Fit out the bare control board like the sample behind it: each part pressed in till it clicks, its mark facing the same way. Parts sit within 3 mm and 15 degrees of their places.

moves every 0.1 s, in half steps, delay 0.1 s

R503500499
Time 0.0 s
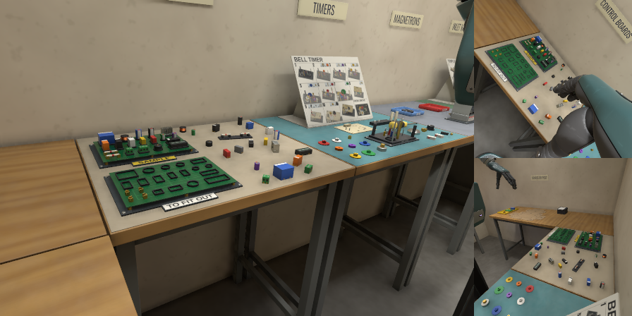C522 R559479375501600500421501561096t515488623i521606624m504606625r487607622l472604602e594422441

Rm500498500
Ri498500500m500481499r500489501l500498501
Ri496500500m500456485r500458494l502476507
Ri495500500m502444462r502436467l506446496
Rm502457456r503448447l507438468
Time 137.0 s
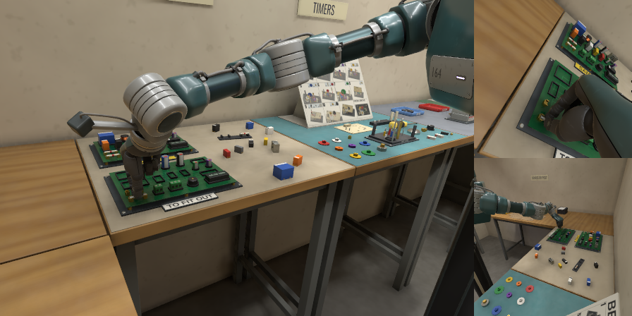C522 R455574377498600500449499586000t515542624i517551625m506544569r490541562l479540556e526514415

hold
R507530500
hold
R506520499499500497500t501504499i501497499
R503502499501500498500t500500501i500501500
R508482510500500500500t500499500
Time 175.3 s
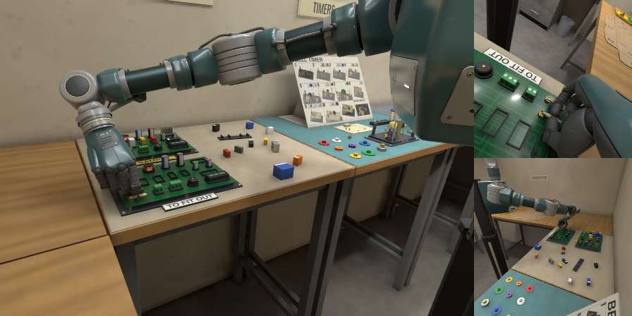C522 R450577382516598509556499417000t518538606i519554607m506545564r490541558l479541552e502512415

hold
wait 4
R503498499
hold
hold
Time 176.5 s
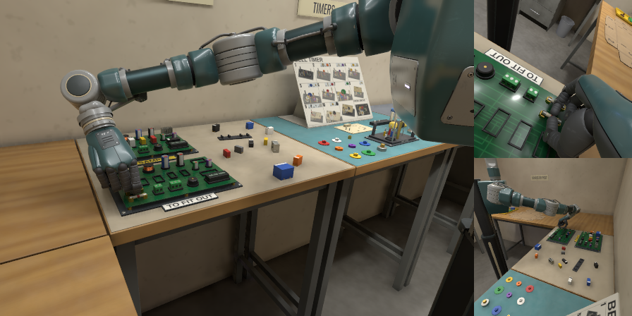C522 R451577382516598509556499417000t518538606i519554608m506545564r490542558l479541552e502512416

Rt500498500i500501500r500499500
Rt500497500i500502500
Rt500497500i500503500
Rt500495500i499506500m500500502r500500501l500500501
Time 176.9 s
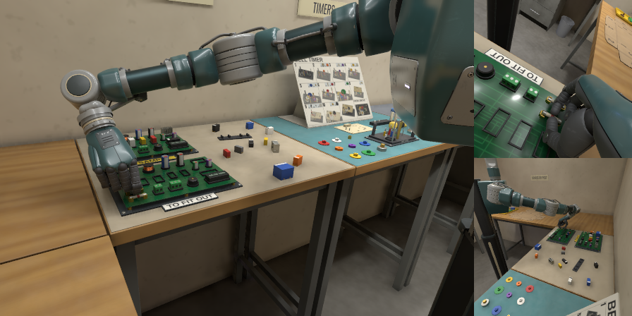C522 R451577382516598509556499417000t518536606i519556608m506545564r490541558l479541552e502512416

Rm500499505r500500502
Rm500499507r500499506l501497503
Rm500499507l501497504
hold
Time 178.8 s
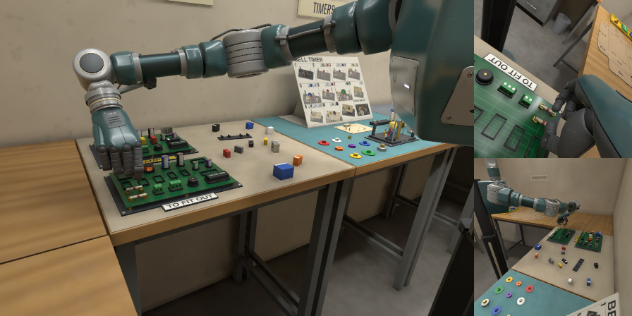C522 R451567383502600501557500418005t518532606i518562608m506543574r490540566l478539559e508509428

hold
hold
hold
hold
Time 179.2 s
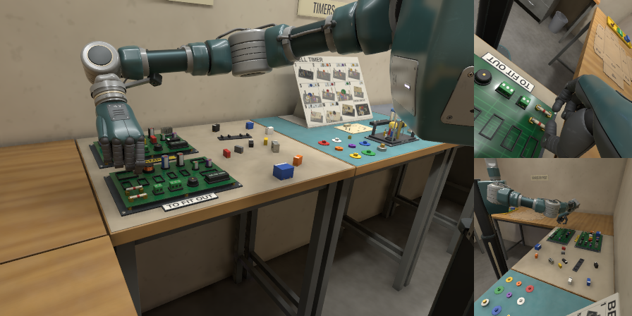C522 R451566382500600499557499418005t518532606i518562608m506543574r490540566l478539559e509509430

Rt500499501i500502502
Rt500492510i498510511
Rt500477517i497526517
Rt500465516i497535513
Rt500467508i499530505
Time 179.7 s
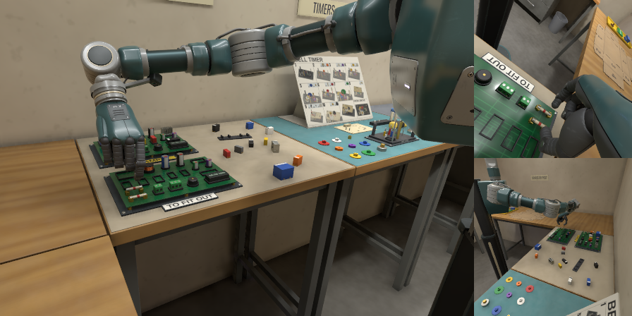C522 R451566382500600499557499418039t518511623i515587625m506543574r490540566l478539559e509510430

Rt498478501i501519499
Rt497489498
hold
Ri500501500
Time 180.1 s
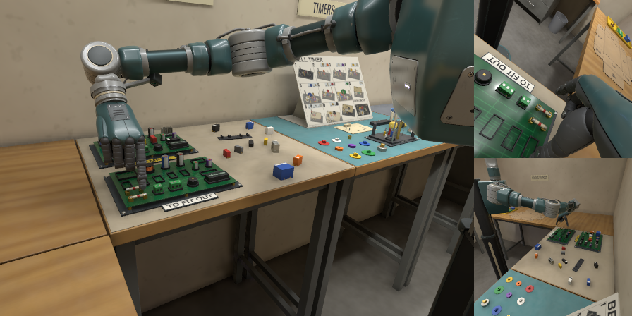C522 R451566382500600499557499418070t516489623i516606624m506543574r490540566l478539559e509510430

Rt499509501i499495501
R502502497t499515502i499489502
Rt500516501i500488501
R502504497t500513500i500492499
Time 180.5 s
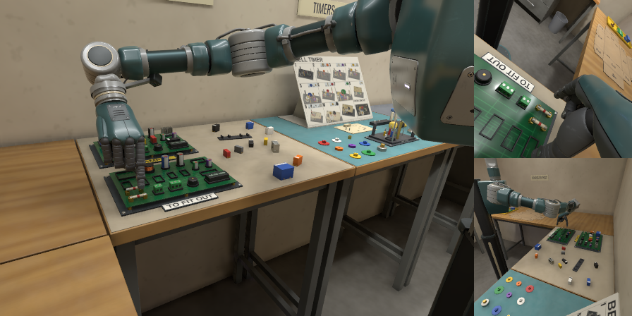C522 R451566382500600499557499418052t515501625i515594627m506543574r490540566l478539559e509510430

Rt500511500
R501504498t500513500i500494499
Rt500514500i500490500
R502504497i500487500
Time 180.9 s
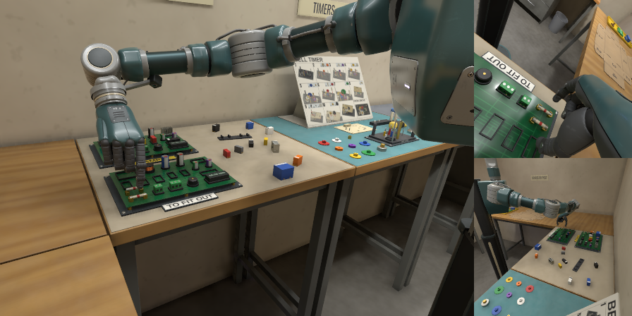C522 R451567382500600499557499418033t515516625i515585625m506543574r490540566l478539559e509510430

R502504497t500509500i500488500
Rt500508500i500488500
R501502498t500508500i500488500
R502502497t500509500i500488500
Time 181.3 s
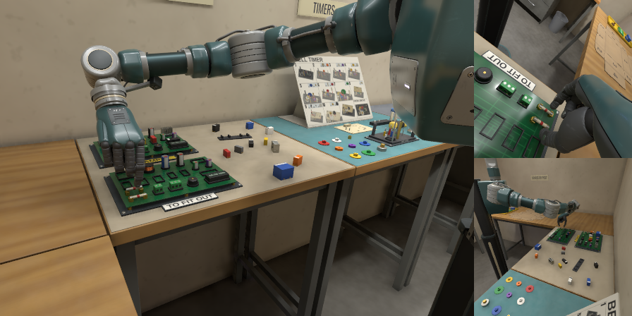C522 R451568382500600499557499418015t515527625i515570626m506543574r490540566l478539559e509510429

R502504497t500502499i500497499
R502504497t501507498i501493498m500500497r500500498l500500498
Rt500502500i500497500m500501500r500501500l501500500
R501502498t500502500i500497500
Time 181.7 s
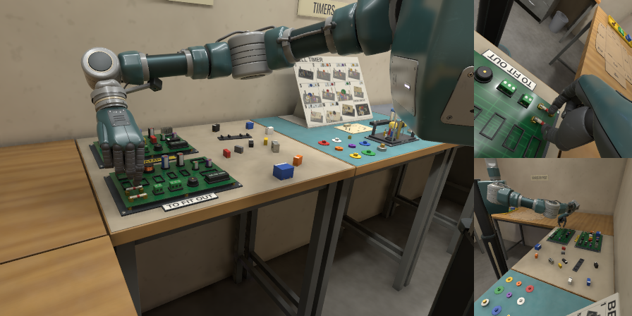C522 R451569382500600499557499418004t515533623i516561624m507543573r490540565l479539558e509511429

R501502498t500503499i500496499m500500498r500501498l500500498
R501504498t500498500i500501500m500500501r500500501l500500501
R502504497t500502500i500498500m500499500r500499500l500499500e497496498
R502504497t500498501i500503501m500500502r500499502l500500502
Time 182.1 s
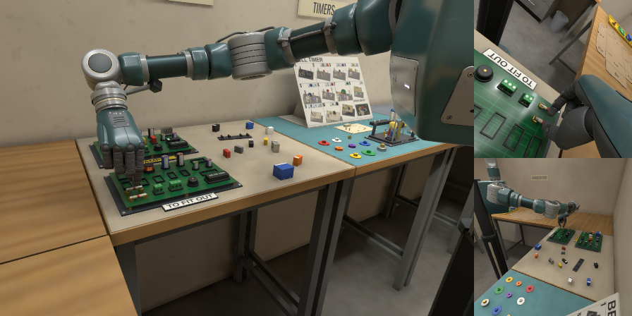C522 R451570382500600499557499418003t515533624i516560625m507544574r490540566l479539559e509511429

R501502498t500501500i500500501
R501502498t501505499i501495499m500500498r500501498l500501498
R501502498t500501500i499500500m499500500r500501500l501500500
R502502497t500498501i500501500
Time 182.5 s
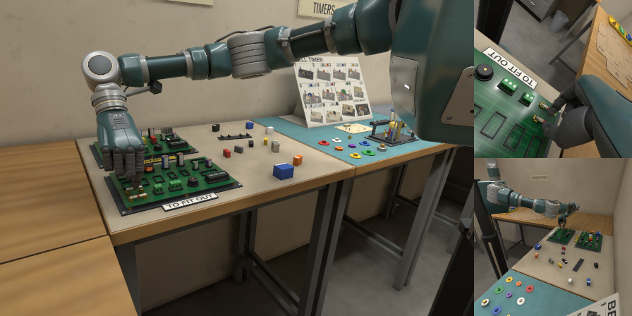C522 R451570382500600499557499418000t516537623i516558625m506543573r490541565l479539558e509511429

R502504497m500500501r500500501l500500501
hold
R501504498
hold
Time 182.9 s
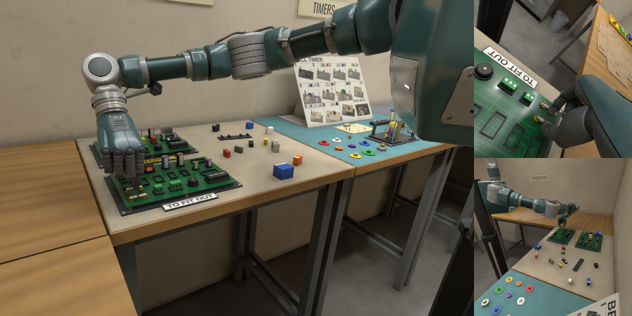C522 R451571382500600499557499418004t515533625i516560625m506544574r490541566l479539559e509511429

R503502499
hold
hold
hold
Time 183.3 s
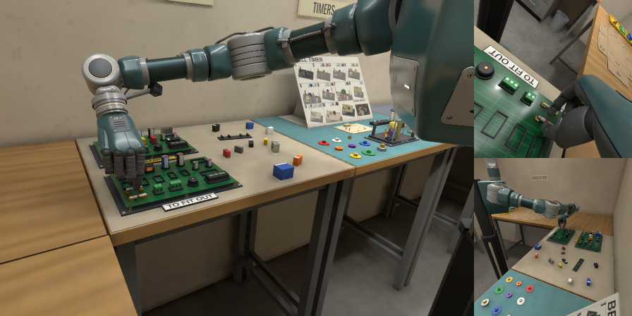C522 R451571382500600499557499418004t515533625i516560625m506544574r490541566l479539559e509511429

R502500497t500504500i500499500
R501502498t500506500i500496501
hold
Rt499505500i500495500
Rt500505500i501493499
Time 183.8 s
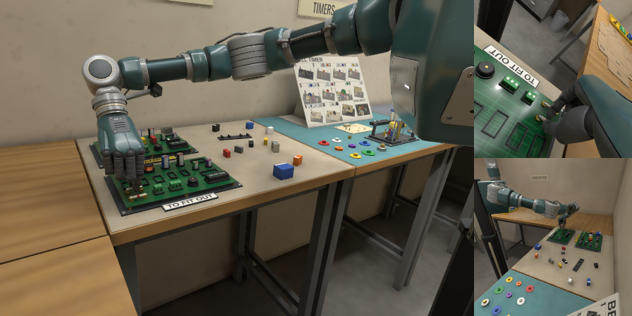C522 R451572383500600499557499417000t515539625i516557626m506544574r490541566l479539559e509511429

R502500497t500502499i501496499
R504504498t501507497i502492497m500500499r500500499l500500499
R504508498i501493497m500500497r500500497l500500498
R503516499t501507498i501494498
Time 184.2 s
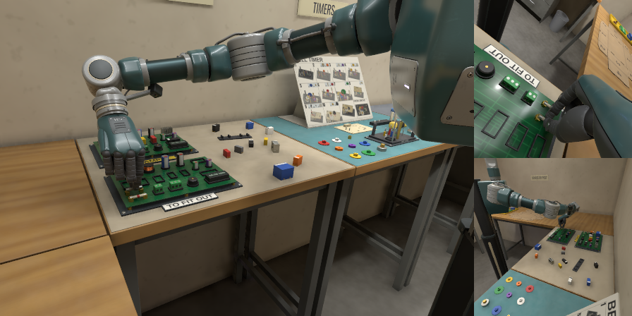C522 R451572383500600499557499418000t515541624i517551624m506544573r490541565l478539559e509512429

R502522501m500500497r500500497l501500498
R503528502
R503532502500500500500
R503532502
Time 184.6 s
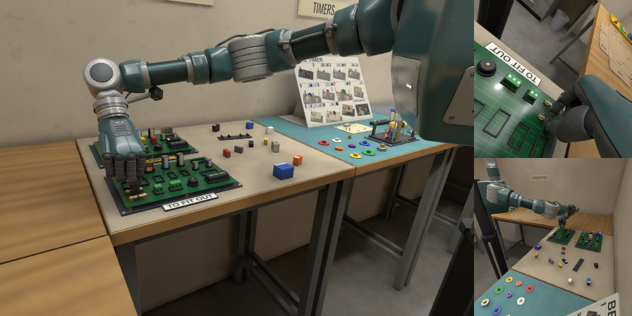C522 R451574383499600499557499418000t515541624i517551625m507544570r490541562l479539557e509513428

hold
hold
R503514499t500503499i500497499
R504494501500502500500t499500500i500499500
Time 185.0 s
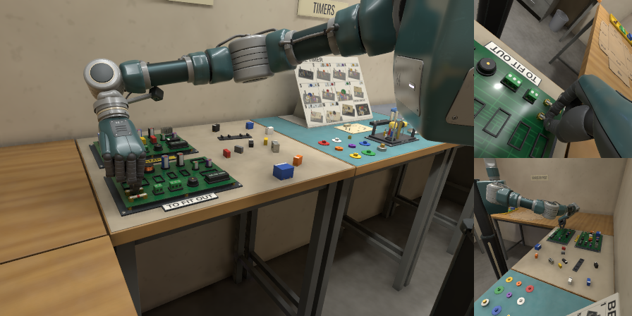C522 R451574383499600499557499418000t515542624i517551625m507544570r490540562l479539557e509513428

R515474513500512500500t500499500i500501500
R530456535499526502500t500498500i500502500e548480569
R555456572501552503500t500494500i499505500m500500501r500500501l500500501e591478608
R577470603500578500500t500489500i498511500m500500503r500500502l500500502e635482628
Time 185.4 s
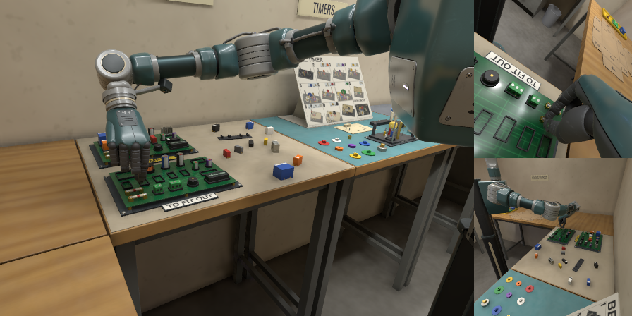C522 R456567390498600499541500409000t514539624i517554625m507544570r490540562l479539557e519510441

R590488620498592499500t500488500i498512500e669486625
R591494622498594499500i499510500r500500502l500500502e678478602
R588498620501594498500m500500502r500500502e680468577
R588498620501596498500t501498500e676456554
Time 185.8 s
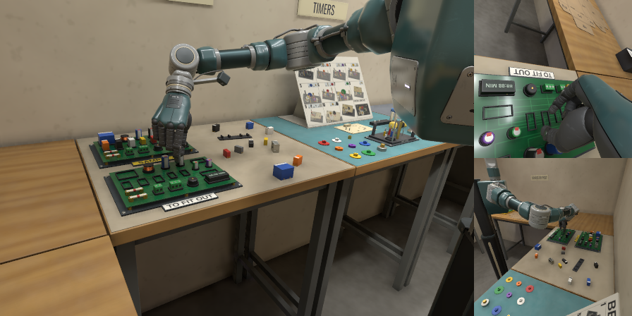C522 R474566415499600499477499403012t514528624i515566625m507544573r490540565l479539559e554505463

R589500621500596500500e671446534
R588502620498594499500
R582516611498584499500
R570530596500572500500
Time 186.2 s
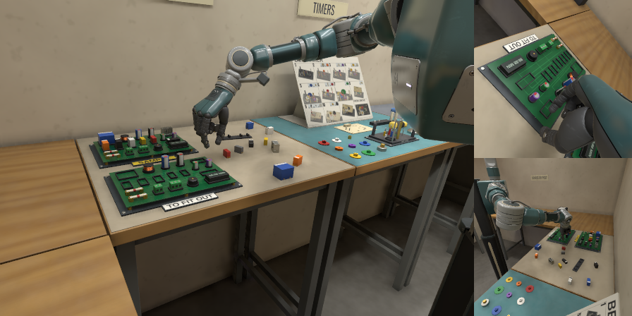C522 R491567440500600499423499436013t515527624i515567625m507544574r490540566l479539559e585494467

R544538559500544500500
R519536525501520498500
R504524505
R500510500
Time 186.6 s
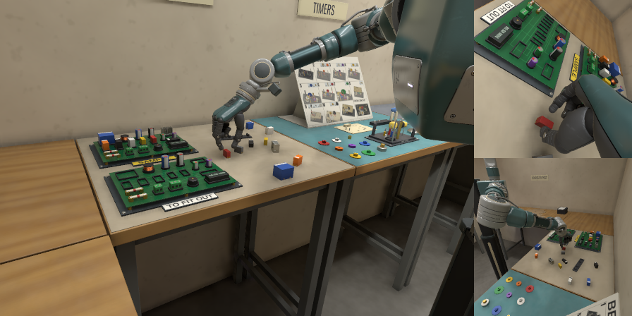C522 R497574448500600499411500454013t515527624i515567625m507544574r490540566l479539559e591492466

R502500497502500501500
hold
hold
hold
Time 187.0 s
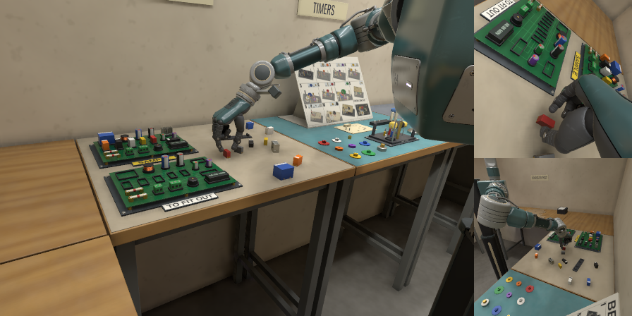C522 R497574448500600500411500454013t515527624i515567625m507544574r490540566l479539559e592491466

hold
hold
R498498496
hold
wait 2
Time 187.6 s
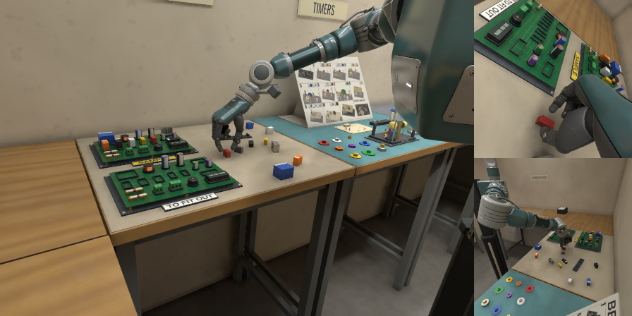C522 R496574448500600500411500454013t515527624i515567625m507544574r490540566l479539559e591492466

R499512497500498500500t500502500i500499500
R501522498t500504500i500496500
R501518498499498502500
Rt500504500i500496500
Ri500496500
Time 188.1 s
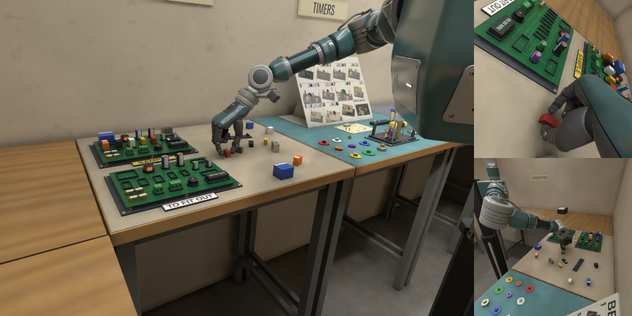C522 R496577448499600499412499453008t515530624i515563625m507544574r490540566l479539559e590493466

Rt499503500i500496500
Rt499503500i500496500
Rt500503500i501496500
Rt500503500i500496500
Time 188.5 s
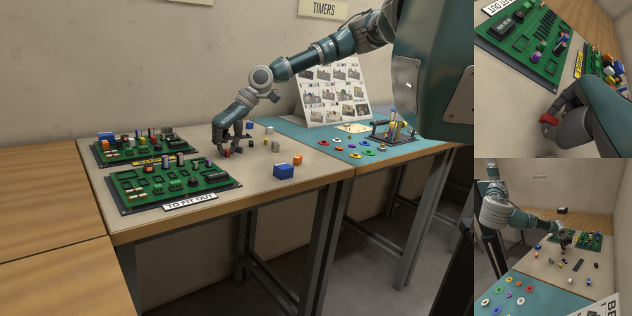C522 R496577448499600499412499453003t515533624i516559625m507544574r490540566l479539559e590493466

Rt500501500i500498500
Rt501506498i501493497m500500498r500500499l500500499
Rt501512496i502488495m500500497r500500497l500500497
Rt501514495i502488495l501500497
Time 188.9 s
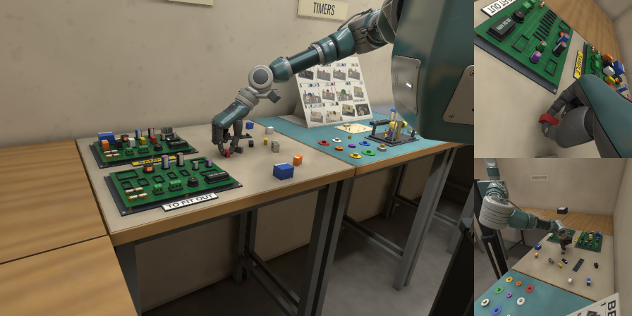C522 R496577448499600499412499453001t515534624i516557625m507544574r490540565l479539559e590493466

Ri502488496m500500497r500500497
R501500496t502513496m500500497r500500497l501501498
R495488487m500500497l500500498
R485466473i502487495m500500497r500500497l500500498
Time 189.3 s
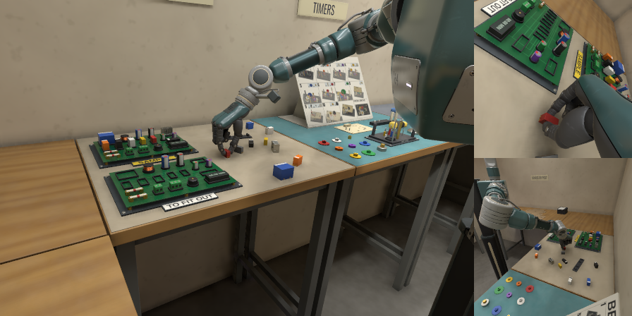C522 R496577448499600499412499453000t515535624i516557625m507544570r490540561l479540556e590493466

R466442443m500500497r500500497l500500498
R445428407500498500500
R431438381500496500500m500500497r499501497l500501498
R424466373e411534502
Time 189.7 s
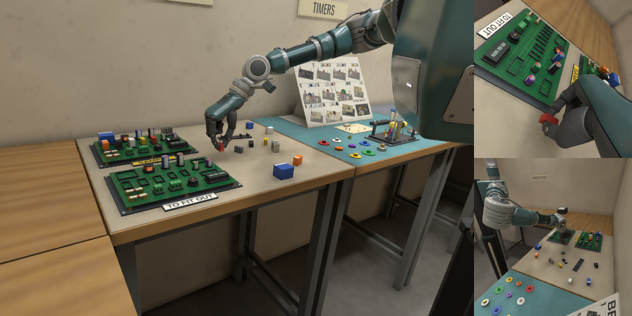C522 R488566435499600499412499452000t515535624i516557625m507544567r491540559l479540553e583495467

R428498378500498500500e399536496
R436518391500498500500m500501498r500501499l500501499e401542488
R455532416500498500500e425540485
R478536454
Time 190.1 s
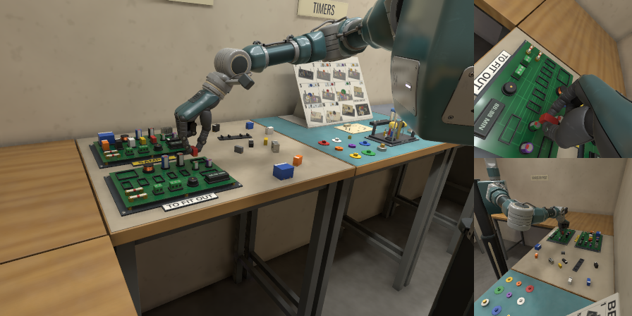C522 R474566412500600499413500450001t515535624i516557625m507545564r490541557l478541552e564504465

R494530484m500500499r500502499
hold
hold
hold
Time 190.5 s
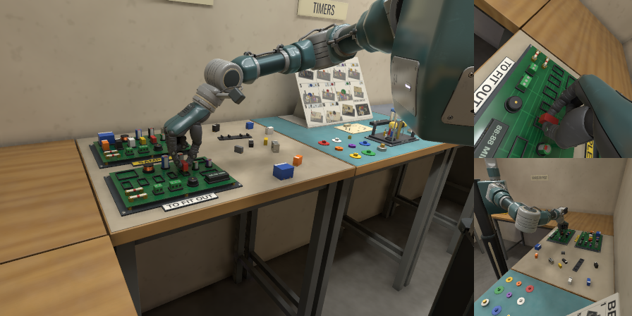C522 R472571409500600499413499450001t515535624i516557625m507545563r490543556l478542551e562506464

R504504498499502502500
R504508501498502503500
R504510501
R501510498
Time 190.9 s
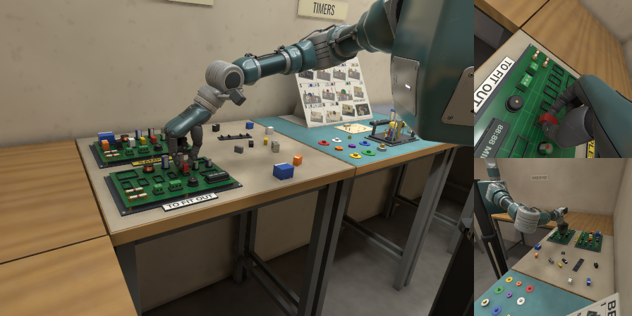C522 R473572409498600498413498451001t515535624i516557625m507545563r490543556l478542551e563506464

R501510496
R501508496
R502504497
hold
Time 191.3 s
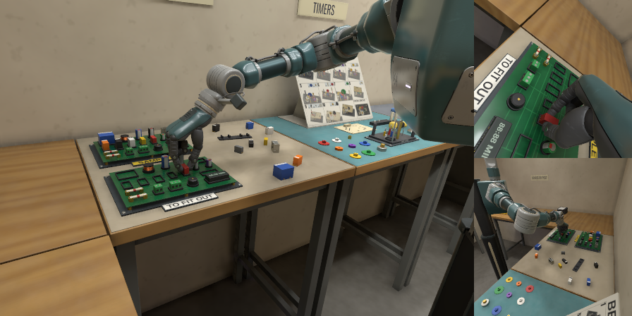C522 R473574409498600498413497451001t515535624i516556625m507545563r490543556l478542551e563507464

hold
R501506498t503524490i504478490m500500501r500499501
R503512499t506537481i508466480l500500501
R506520499t507541476i509462475
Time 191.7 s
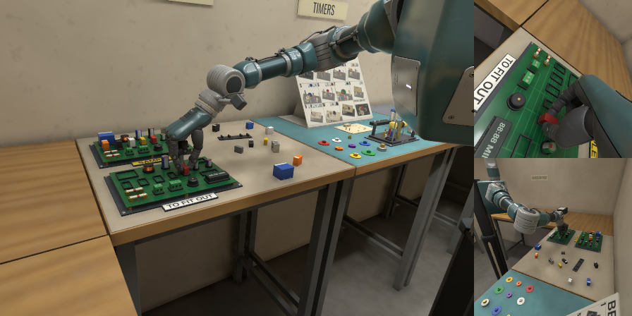C522 R473574409498600498413497451000t515535624i517556625m507545563r490543556l478542551e563507464

R507528500l501500500
R507532500m500500499r500501499l500500499
R507534500t506540477
Ri509461474
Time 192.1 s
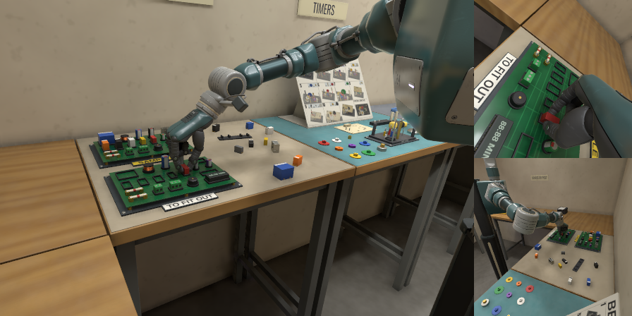C522 R473574409496600498413496451000t515537623i516557625m507545563r490543556l478542551e563507464

hold
hold
R504522498499500497500t503521491i504478490
R502512497501500498500t500499500i500500501
R502506497i500501500
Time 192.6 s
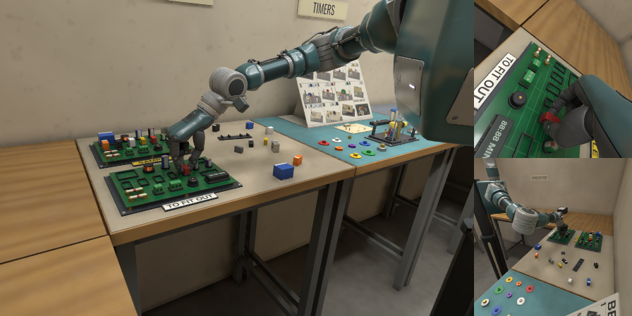C522 R473574409496600498413495451000t514536623i517557625m507545563r490543556l478542551e564507464

R502498497t500499500i499502500
R502474497500500500500t500499500i499501499
R504452501t500499500i499502500
R523446520t500491500i499509500m500499504r500498504l501499503
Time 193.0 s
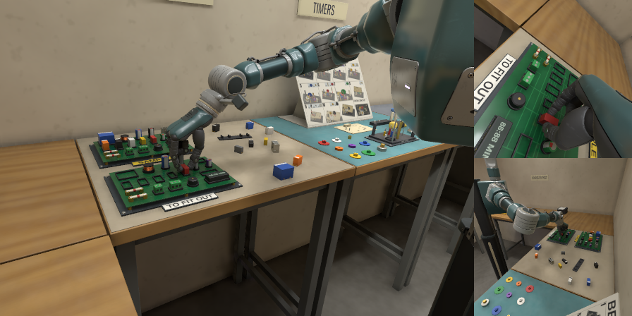C522 R473570409496600498413496451003t514534623i516560625m507545563r490543556l478542551e564506465

R546458546500502500500t501490501r500499503
R575478578500504500500i500508500m499499508r500498507l501498506
R593492597501508498500m499500505r500500504l500499504
R604500607502512497500m499501504r500500504
